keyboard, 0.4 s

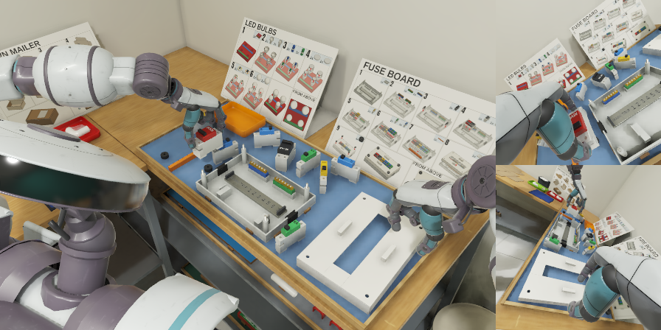R 288 663 537, 0 100 -1, -47 1 88, 30, tips 21 23 153, 22 93 155, 9 54 92. L -155 676 927, -2 100 1, -76 -1 -66, 51, tips 21 -10 153, 21 -106 154, 9 -56 78. Camera 824, -4 65 76, 100 6 0

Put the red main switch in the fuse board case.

R> x1 L> d59 f16 s46 q2 x15
